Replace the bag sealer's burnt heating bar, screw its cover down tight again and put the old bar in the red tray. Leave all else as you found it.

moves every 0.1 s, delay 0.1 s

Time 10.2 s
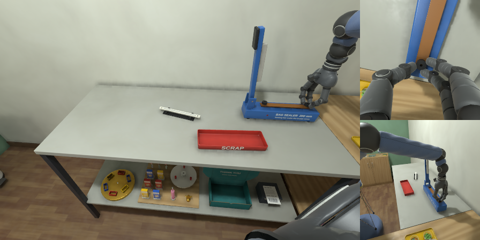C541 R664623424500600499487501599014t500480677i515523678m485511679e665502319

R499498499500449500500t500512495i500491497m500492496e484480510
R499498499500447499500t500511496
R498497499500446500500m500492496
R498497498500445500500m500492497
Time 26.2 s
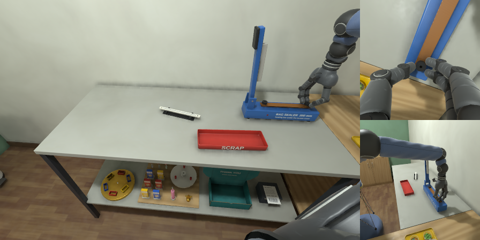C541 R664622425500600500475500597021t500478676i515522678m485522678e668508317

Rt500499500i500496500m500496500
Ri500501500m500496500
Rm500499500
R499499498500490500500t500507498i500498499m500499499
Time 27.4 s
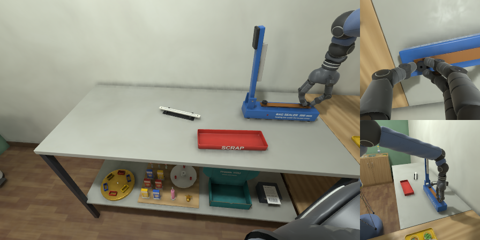C541 R664622425500600499406501534014t500481677i515518678m485517677e660496321

R499497500500447500500
R499498500500446500500
R498498500501445500500
R498497499501445500500
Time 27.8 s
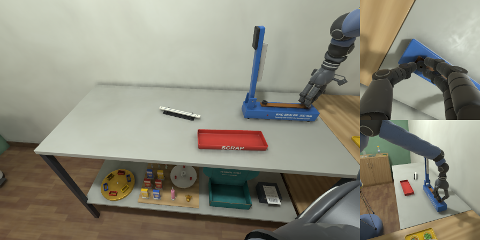C541 R664622426500600499415500448014t500481677i515518678m485517677e652486324

R498497499501445500500e476483515
R498498499500445500500
R498498499500446500500
R498498499501446500500
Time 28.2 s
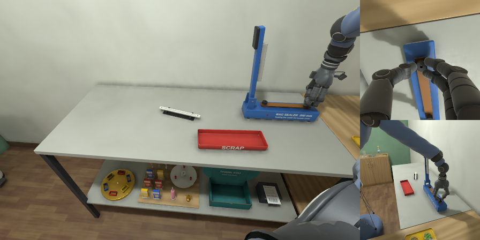C541 R664622426500600500470500404014t500481677i515519678m485517677e642476329

R498498499501445500500
R498497498501445500500
R499498498500445500500
R499498498500445500500
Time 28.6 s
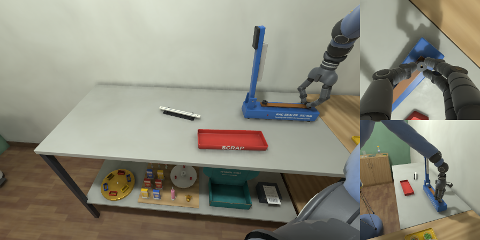C541 R663622426500600500558500419014t500482676i515519678m485518677e630469334

R499498498501446500500
R499498498501448500500t500507497i500493498m500494498
R500497498500464500500t500503499i500497499m500498499
R500497499500484500500t500499500i500501500m500501500
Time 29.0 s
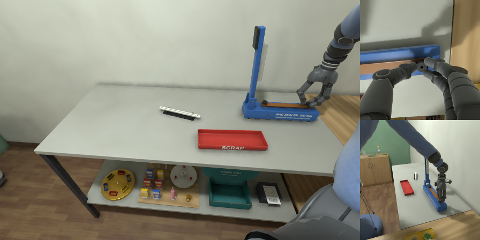C541 R663622425500600500597500475014t500482676i515519678m485518677e618465340

Rt500498500i500502500m500502500
R500497499501505500500t500497500i500503500m500503500
R500497500501524500500t500496500i500504500m500504500
R500497500500543500500t500492500i500506500m500507500
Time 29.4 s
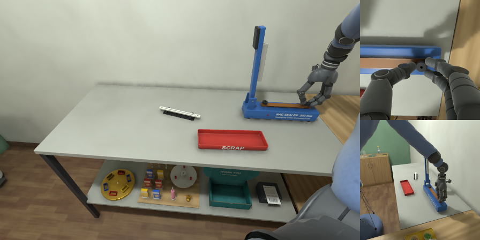C541 R663621425500600500598500482020t500479677i515521678m485521678e617464341

R500498499500553501500t500494500i500504500
R500499499500555500500m500503500
R500498499500555500500
R500498500500555500500
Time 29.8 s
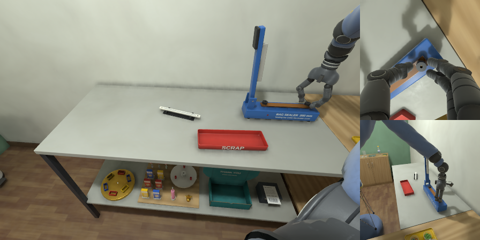C541 R663621426500600500558500418031t500472677i515526678m485527678e628468335

R500498499500554500500
R500498499500554500500e524521495
R501498499500555500500
R501498498500555500500
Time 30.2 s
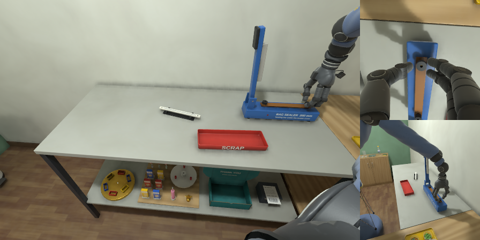C541 R664621426500600501480501402031t500472677i515526678m485527678e640474329

R501499498499554500500
R500499498499554500500
R500499498500554500500
R500498497500555500500
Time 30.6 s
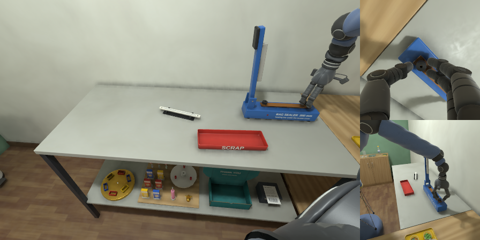C541 R664622426500600500415500448031t500472677i515526678m485527678e651483324

R500498497500554500500e517525499
R499498497499553500500
R498498498499552500500
R499499497500552500500t500502500i500499500m500499500
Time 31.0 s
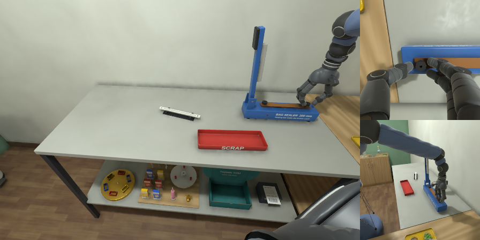C541 R664622425500600500403500525031t500472677i515526678m485527678e659493320

R499499498500552500500t500505500i500495500m500496500
R499498497500552501500t500505500
R499499498500551500500t500505500i500495500m500496500e509524502
R499499498500550500500t500505500i500495500m500496500
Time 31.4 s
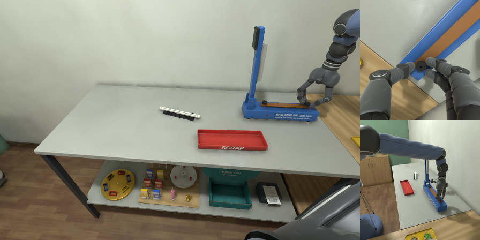C541 R664622425500600500441500581024t500476677i515523678m485524678e666504318

R498499498500540500500t500505500i500495500m500496500
R498499498500521500500t500501500i500495500m500496500
Rt500499500i500499500m500496500
Ri500501500m500496501
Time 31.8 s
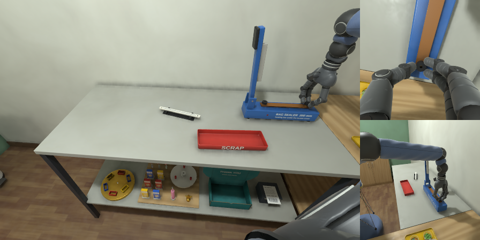C541 R663622425500600500493500600016t500480677i515518678m485519678e669510317

Rm500496501
R500498499500490500500t500504498i500497499m500499499
R500498499500471500500t500508498i500494499m500497498
R500498498500456500500t500507498i500495499m500498498e490484507
